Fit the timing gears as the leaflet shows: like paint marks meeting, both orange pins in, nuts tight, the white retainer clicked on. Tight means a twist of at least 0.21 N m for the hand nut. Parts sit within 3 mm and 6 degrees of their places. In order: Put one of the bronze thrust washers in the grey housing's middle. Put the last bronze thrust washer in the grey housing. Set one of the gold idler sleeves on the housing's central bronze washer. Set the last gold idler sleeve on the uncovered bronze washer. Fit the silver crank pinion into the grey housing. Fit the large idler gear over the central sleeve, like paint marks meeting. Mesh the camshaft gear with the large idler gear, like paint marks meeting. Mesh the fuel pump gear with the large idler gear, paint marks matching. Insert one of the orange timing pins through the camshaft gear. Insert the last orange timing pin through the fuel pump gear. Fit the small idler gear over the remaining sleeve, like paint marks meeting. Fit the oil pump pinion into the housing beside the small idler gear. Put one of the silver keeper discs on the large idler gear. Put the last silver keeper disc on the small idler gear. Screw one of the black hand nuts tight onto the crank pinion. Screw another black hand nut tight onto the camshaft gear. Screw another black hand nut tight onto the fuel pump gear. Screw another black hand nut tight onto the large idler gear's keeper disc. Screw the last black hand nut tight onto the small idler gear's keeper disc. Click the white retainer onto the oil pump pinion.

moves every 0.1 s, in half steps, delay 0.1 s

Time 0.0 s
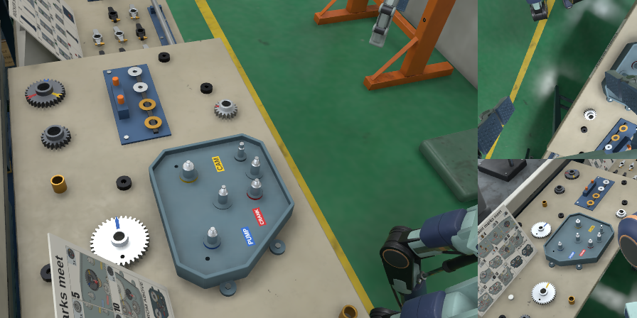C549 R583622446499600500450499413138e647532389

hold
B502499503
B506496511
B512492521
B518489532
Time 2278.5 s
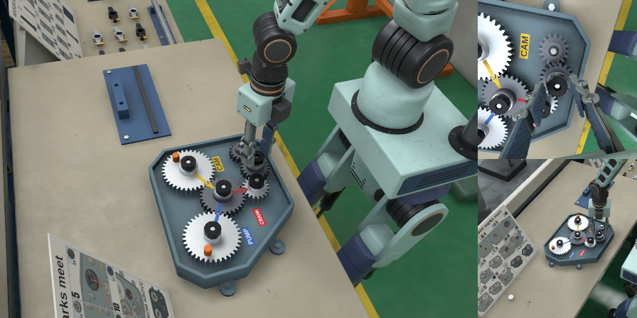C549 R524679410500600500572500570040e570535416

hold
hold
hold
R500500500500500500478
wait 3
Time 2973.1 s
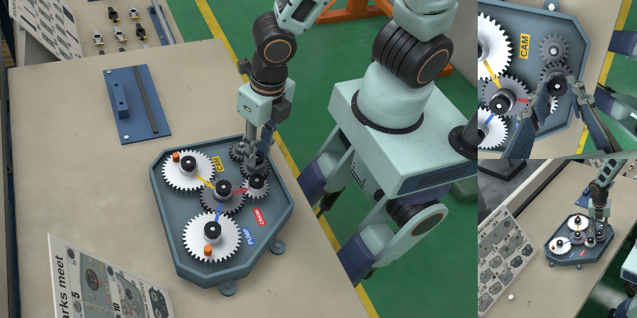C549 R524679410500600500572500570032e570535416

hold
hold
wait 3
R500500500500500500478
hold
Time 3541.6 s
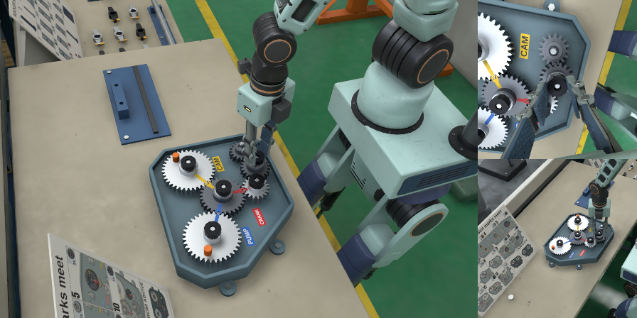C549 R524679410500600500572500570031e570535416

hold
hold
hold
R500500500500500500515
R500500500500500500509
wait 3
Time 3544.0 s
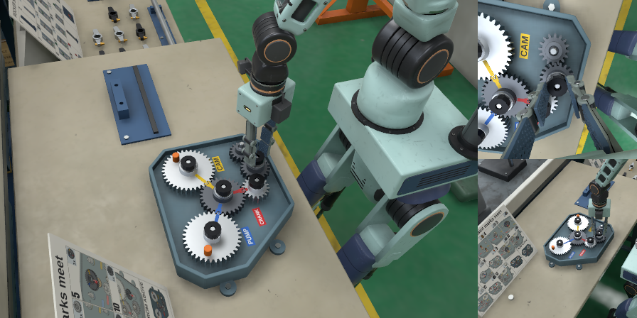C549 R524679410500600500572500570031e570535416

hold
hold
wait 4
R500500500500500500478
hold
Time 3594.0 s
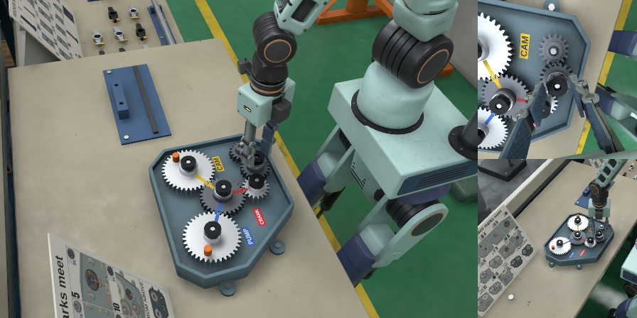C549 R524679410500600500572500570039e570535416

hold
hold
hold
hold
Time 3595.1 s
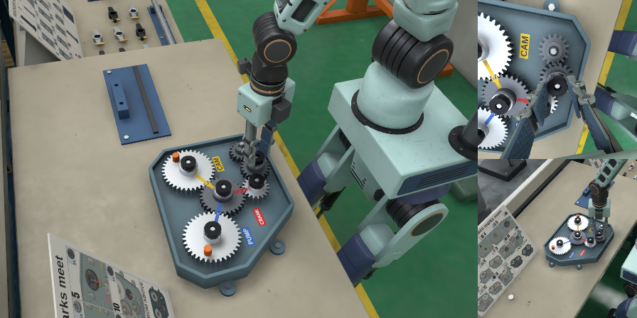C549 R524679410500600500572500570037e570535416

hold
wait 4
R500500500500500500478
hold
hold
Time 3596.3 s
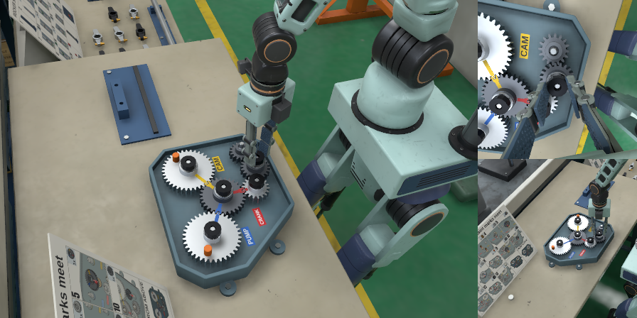C549 R524679410500600500572500570031e570535416

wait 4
R500500500500500500514
R500500500500500500509
hold
hold
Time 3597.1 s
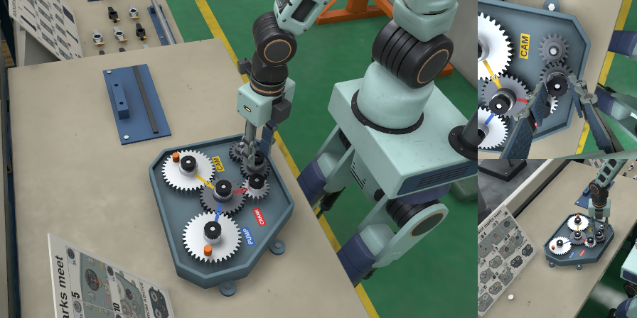C549 R524679410500600500572500570041e570535416

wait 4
R500500500500500500478
hold
hold
hold
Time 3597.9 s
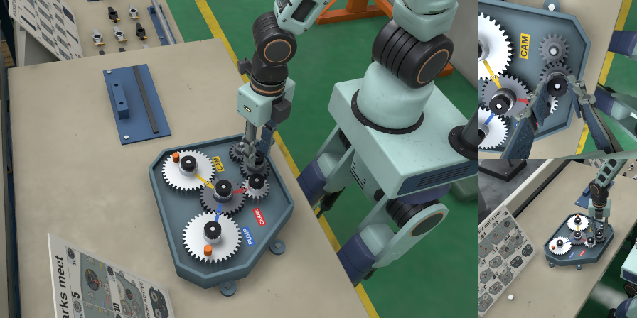C549 R524679410500600500572500570032e570535416

hold
hold
hold
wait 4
R500500500500500500515
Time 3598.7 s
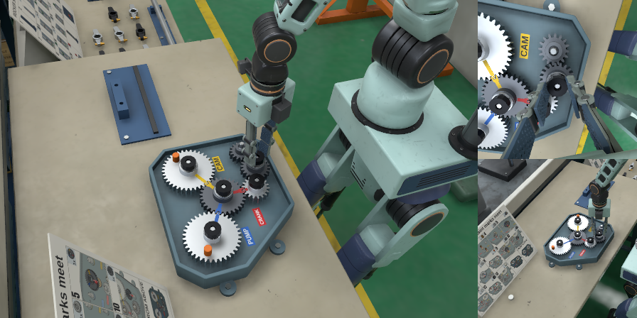C549 R524679410500600500572500570031e570535416

R500500500500500500509
hold
hold
hold
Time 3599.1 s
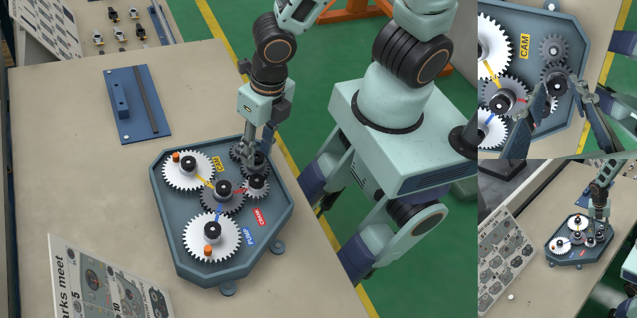C549 R524679410500600500572500570041e570535416

hold
hold
hold
R500500500500500500478
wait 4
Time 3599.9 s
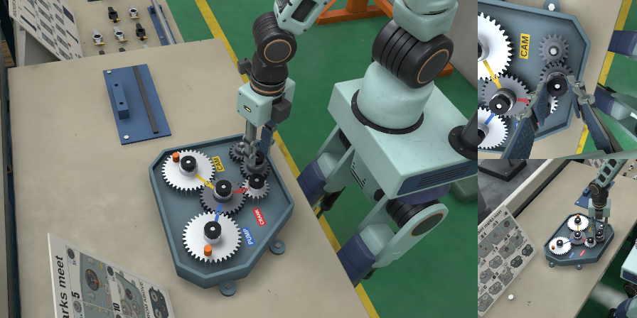C549 R524679410500600500572500570032e570535416

hold
hold
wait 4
R500500500500500500514
R500500500500500500509
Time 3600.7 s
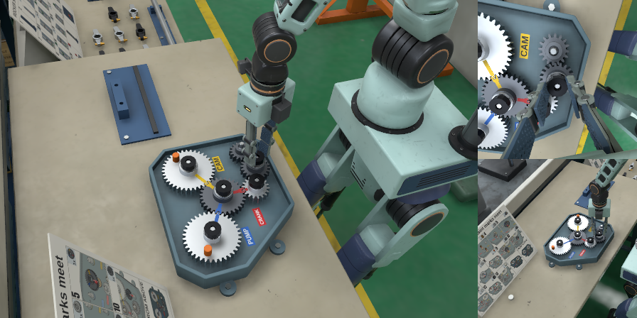C549 R524679410500600500572500570031e570535416

hold
hold
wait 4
R500500500500500500478
hold
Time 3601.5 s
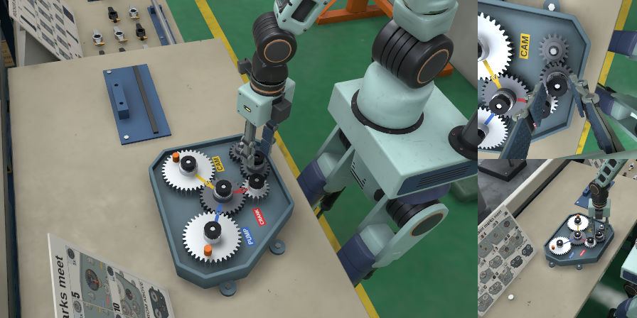C549 R524679410500600500572500570040e570535416

hold
hold
hold
hold
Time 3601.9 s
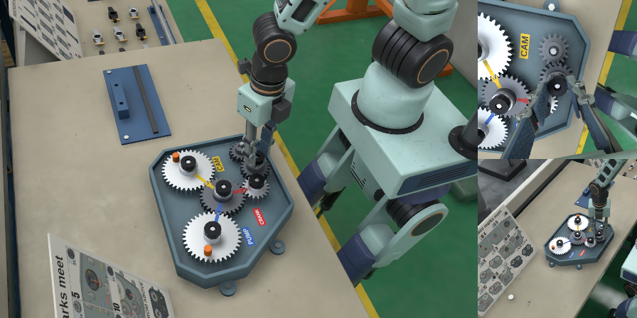C549 R524679410500600500572500570032e570535416

hold
hold
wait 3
R500500500500500500515
R500500500500500500509
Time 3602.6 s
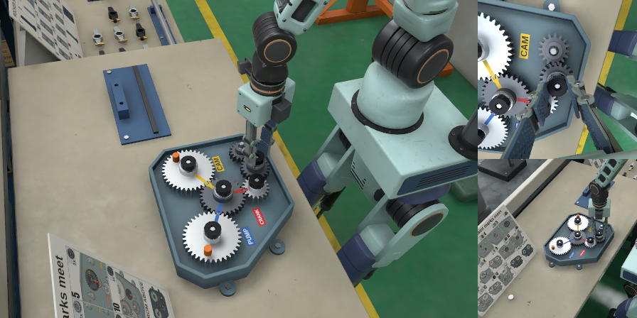C549 R524679410500600500572500570031e570535416

hold
hold
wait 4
R500500500500500500478
hold
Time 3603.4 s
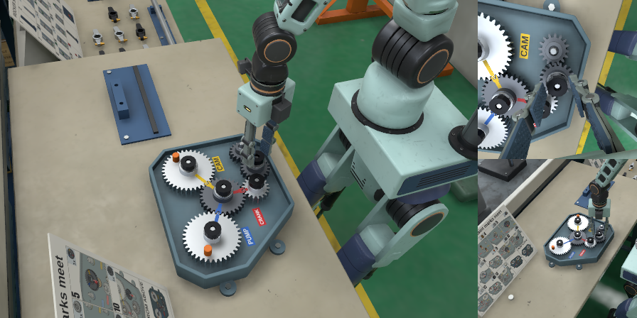C549 R524679410500600500572500570040e570535416

hold
hold
hold
hold
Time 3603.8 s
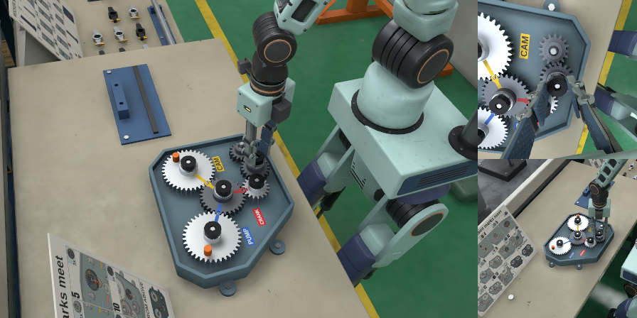C549 R524679410500600500572500570032e570535416

hold
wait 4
R500500500500500500514
R500500500500500500509
hold
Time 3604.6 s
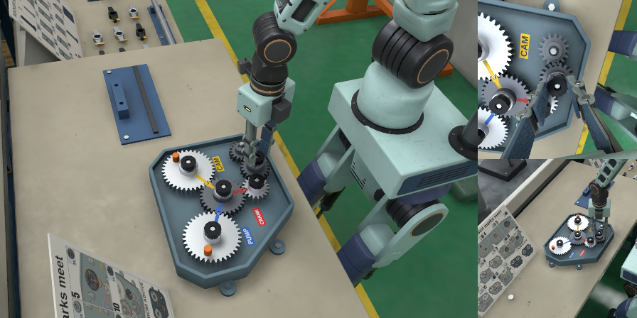C549 R524679410500600500572500570036e570535416

hold
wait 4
R500500500500500500478
hold
hold
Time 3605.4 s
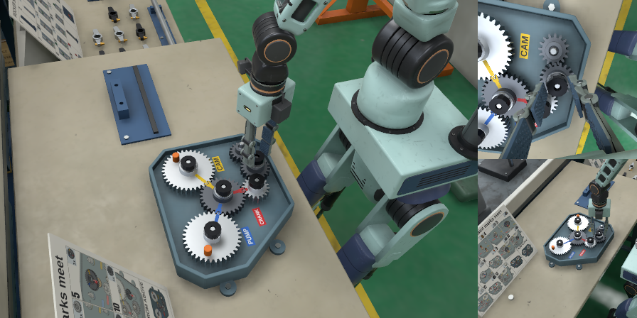C549 R524679410500600500572500570034e570535416

hold
hold
hold
hold
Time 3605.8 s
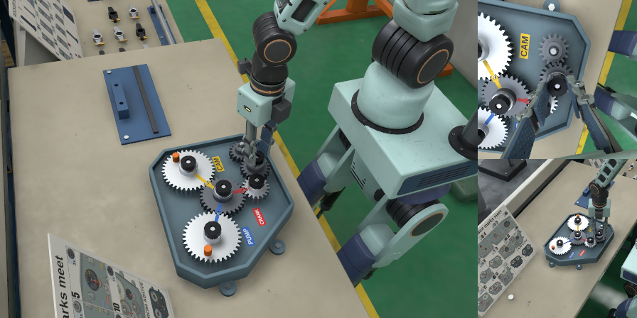C549 R524679410500600500572500570031e570535416

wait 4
R500500500500500500515
R500500500500500500509
hold
hold
hold
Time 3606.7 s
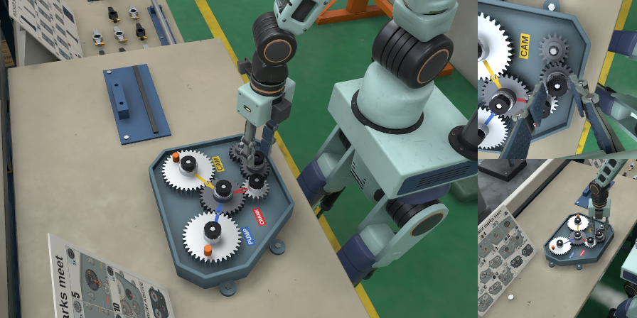C549 R524679410500600500572500570040e570535416

hold
hold
hold
R500500500500500500478
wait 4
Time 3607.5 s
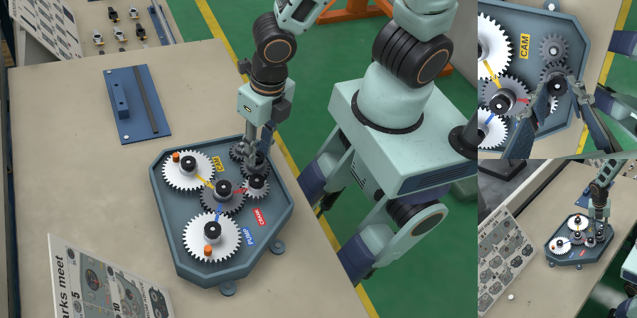C549 R524679410500600500572500570032e570535416

hold
hold
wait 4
R500500500500500500514
R500500500500500500509
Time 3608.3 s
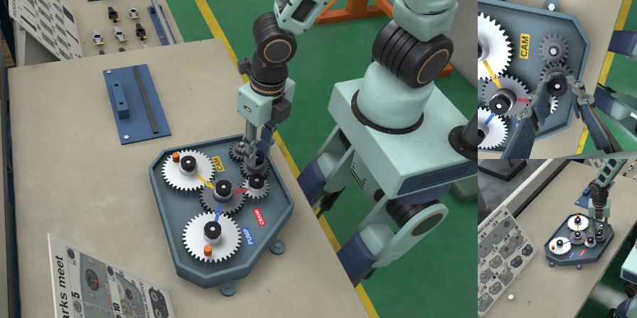C549 R524679410500600500572500570031e570535416

hold
hold
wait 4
R500500500500500500478
hold
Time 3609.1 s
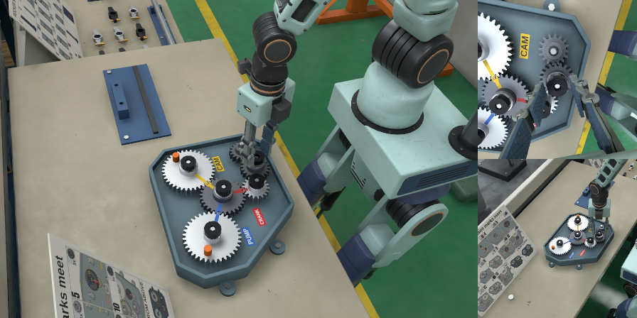C549 R524679410500600500572500570040e570535416

hold
hold
hold
hold
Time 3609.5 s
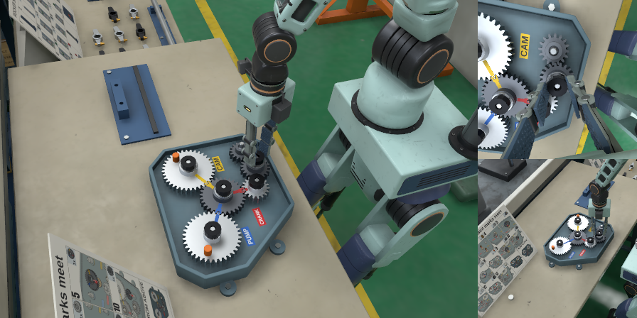C549 R524679410500600500572500570032e570535416

hold
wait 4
R500500500500500500515
R500500500500500500509
hold
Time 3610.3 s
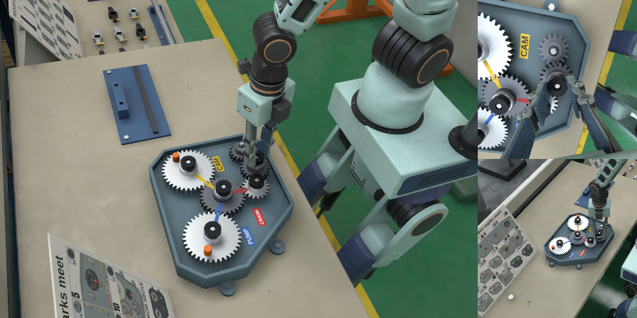C549 R524679410500600500572500570032e570535416

hold
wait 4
R500500500500500500478
hold
hold
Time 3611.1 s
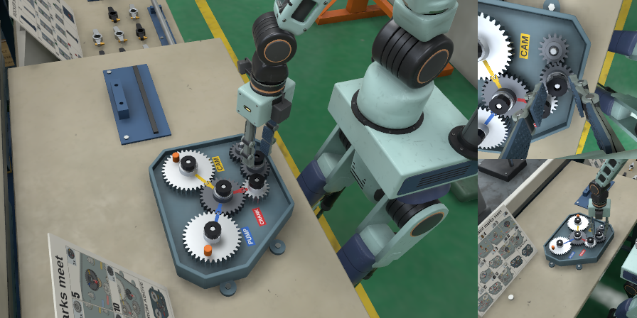C549 R524679410500600500572500570037e570535416

hold
hold
hold
hold
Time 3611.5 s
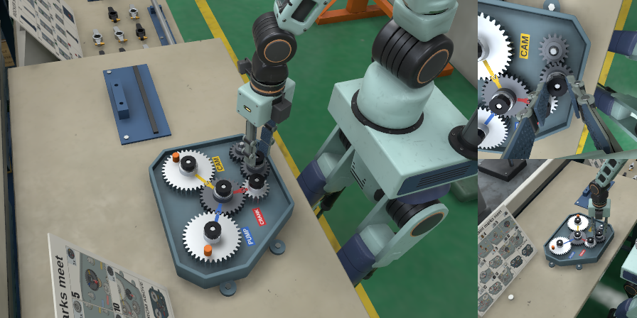C549 R524679410500600500572500570031e570535416

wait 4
R500500500500500500514
R500500500500500500509
hold
hold
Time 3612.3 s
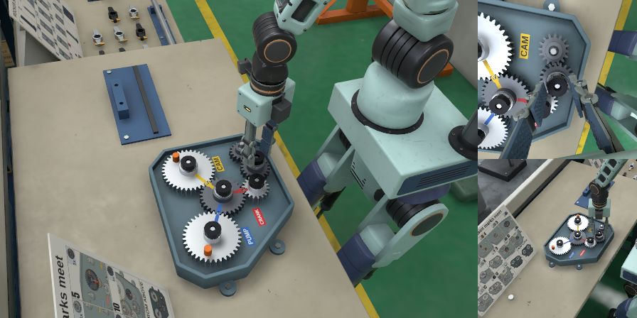C549 R524679410500600500572500570041e570535416

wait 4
R500500500500500500478
hold
hold
hold
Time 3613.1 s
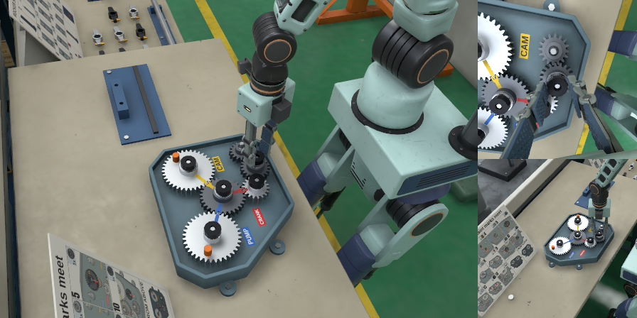C549 R524679410500600500572500570032e570535416

hold
hold
hold
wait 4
R500500500500500500514
